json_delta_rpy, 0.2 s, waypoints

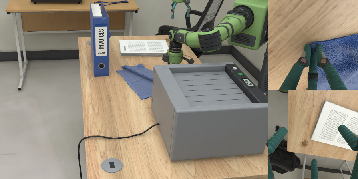R 474 53 225, 0 0 -100, 0 100 0, 102. L 297 377 15, 0 0 -100, -53 85 0, 12. Camera -484 1851 839, 50 -72 -48, -81 -58 4

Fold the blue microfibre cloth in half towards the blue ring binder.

{"right": {"position": {"x": 0.2, "y": 0.3, "z": 0.0}}, "left": {"position": {"x": 1.3, "y": 2.7, "z": -0.9}, "rotation": {"roll": -0.1, "pitch": 0.2, "yaw": 0.0}, "grip": 0.06}}
